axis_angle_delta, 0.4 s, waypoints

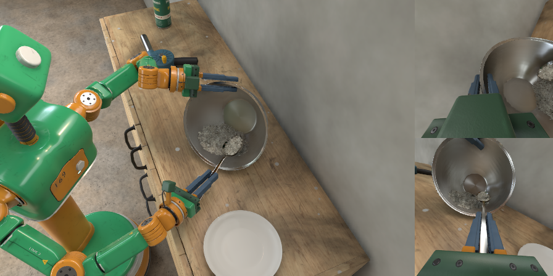R 463 169 63, 24 95 -19, 96 -20 20, 12. L 440 371 224, 87 46 -17, 13 -55 -83, 16. Camera 649 -280 878, -24 55 -80, 92 40 0

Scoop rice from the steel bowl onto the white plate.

right position: -1.9 -0.6 0.5; rotation: 0.19 0.95 0.24 8.7; gripper: 0.8
left position: 0.0 0.0 0.1; rotation: -0.59 -0.80 0.10 0.2; gripper: 0.0
